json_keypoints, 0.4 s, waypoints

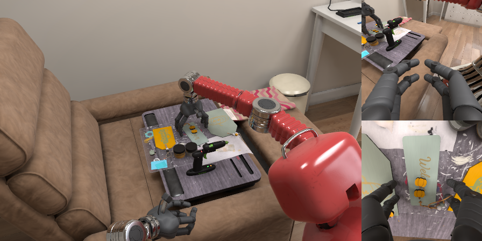R 804 -470 91, 3 -2 -100, 60 80 0, 103, tips 18 -59 147, 18 60 146, -18 59 146, -18 -60 146. L 564 3 191, -23 -83 -50, -96 27 0, 9, tips 18 13 146, 18 -13 147, -18 -13 146, -18 13 146. Camera 237 512 990, 43 -67 -60, -87 -49 -7
{"right": {"points": [800.4, -468.0, 210.7, 767.0, -519.7, 90.7, 840.2, -421.0, 90.7], "thumb": [18.5, -59.2, 146.7], "index": [18.4, 59.6, 146.4], "middle": [-18.4, 59.1, 146.4], "ring": [-18.4, -59.7, 146.3]}, "left": {"points": [591.5, 103.3, 251.0, 549.8, 7.1, 190.9, 578.2, -0.8, 191.0], "thumb": [18.4, 12.7, 146.3], "index": [18.4, -12.8, 147.1], "middle": [-18.4, -12.5, 146.4], "ring": [-18.4, 13.0, 146.3]}}

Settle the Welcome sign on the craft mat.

{"right": {"points": [800.5, -467.8, 212.7, 764.3, -523.3, 92.7, 843.0, -417.1, 92.7], "thumb": [18.4, -65.3, 146.7], "index": [18.4, 65.2, 146.4], "middle": [-18.4, 64.8, 146.4], "ring": [-18.4, -65.2, 146.3]}, "left": {"points": [591.5, 103.6, 250.8, 549.7, 7.2, 190.9, 578.0, -0.5, 190.8], "thumb": [18.4, 12.6, 146.1], "index": [18.4, -12.7, 147.1], "middle": [-18.4, -12.6, 146.3], "ring": [-18.4, 13.1, 146.3]}}
